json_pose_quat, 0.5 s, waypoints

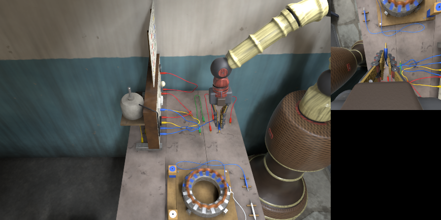R 549 123 193, -9 17 -98, 99 -5 -10, 9. Base. Camera 763 782 984, 3 -68 -73, -100 -1 -3
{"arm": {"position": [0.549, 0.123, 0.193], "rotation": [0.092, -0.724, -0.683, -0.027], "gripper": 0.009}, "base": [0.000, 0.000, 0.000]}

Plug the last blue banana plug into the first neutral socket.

{"arm": {"position": [0.659, 0.104, 0.229], "rotation": [0.040, -0.924, -0.371, -0.085], "gripper": 0.000}}
